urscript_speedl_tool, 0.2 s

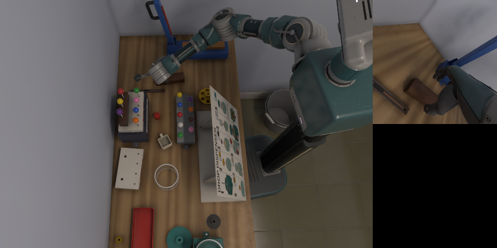R -89 1208 690, 22 98 4, -16 -1 99, 72, tips 15 4 124, 24 90 126, 6 90 125, -10 40 66, -21 39 59. Camera 1268, 1 94 34, 100 -1 0

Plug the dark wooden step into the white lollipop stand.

speedl(in_tool([0.004, -0.031, 0.080, 0.00, 0.00, 0.00]), a=5)
rq_move(89)
set_thumb([0.000, 0.000, 0.000])
set_index([0.000, -0.005, 0.000])
set_middle([0.000, -0.006, 0.000])
set_ring([0.000, 0.000, 0.000])
set_little([0.000, 0.000, 0.000])
